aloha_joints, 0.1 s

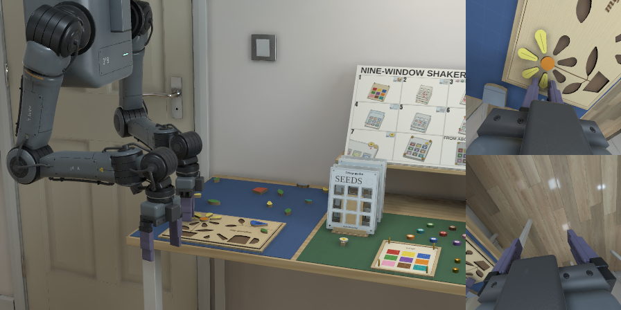R joints -22 -4 8 122 -3 -100 13, 300 -280 64, 0 0 -100, -34 -94 0, 94. L joints -11 14 -46 112 21 -95 32, 260 60 23, 0 0 -100, 9 -100 0, 22. Torso joints 547. Base. Camera 835 -1777 720, -23 94 -26, 97 23 0
[-0.185, 0.244, -0.808, 1.950, 0.363, -1.653, 0.564, 0.23, -0.381, -0.069, 0.142, 2.129, -0.044, -1.743, 0.230, 1.00, 0.547, 0.000, 0.000, 0.000]

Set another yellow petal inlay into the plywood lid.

[-0.171, 0.259, -0.823, 1.995, 0.364, -1.699, 0.581, 0.32, -0.381, -0.069, 0.142, 2.129, -0.044, -1.743, 0.230, 1.00, 0.547, 0.000, 0.000, 0.000]
